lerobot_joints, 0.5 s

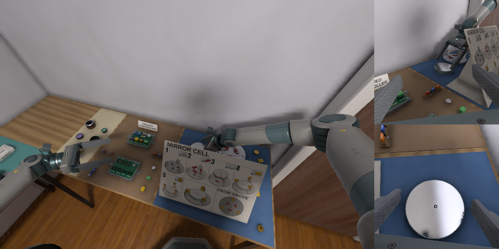R joints 71 27 -116 85 -122 18 19, 646 -37 806, 29 53 -80, 87 -49 0, 128. L joints -9 55 -5 89 -39 61 -87, 503 378 971, 43 -89 -16, -86 -46 22, 128. Torso joints 846. Base. Camera 134 6 1570, 67 3 -74, 5 -100 0
{"right_j1.pos": 70.6, "right_j2.pos": 27.5, "right_j3.pos": -116.4, "right_j4.pos": 85.5, "right_j5.pos": -121.9, "right_j6.pos": 18.1, "right_j7.pos": 19.3, "right_grip.pos": 100, "left_j1.pos": -8.7, "left_j2.pos": 55.1, "left_j3.pos": -4.8, "left_j4.pos": 88.7, "left_j5.pos": -38.5, "left_j6.pos": 61.2, "left_j7.pos": -87.4, "left_grip.pos": 100, "t1.pos": 845.9, "forward.pos": 0.0, "left.pos": 0.0, "turn_left.pos": 0.0}

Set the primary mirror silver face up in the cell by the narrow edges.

{"right_j1.pos": 68.9, "right_j2.pos": 26.6, "right_j3.pos": -116.7, "right_j4.pos": 82.7, "right_j5.pos": -121.6, "right_j6.pos": 16.5, "right_j7.pos": 18.1, "right_grip.pos": 100, "left_j1.pos": -8.7, "left_j2.pos": 55.0, "left_j3.pos": -4.8, "left_j4.pos": 88.6, "left_j5.pos": -38.5, "left_j6.pos": 61.2, "left_j7.pos": -87.4, "left_grip.pos": 100, "t1.pos": 845.9, "forward.pos": 0.0, "left.pos": 0.0, "turn_left.pos": 0.0}
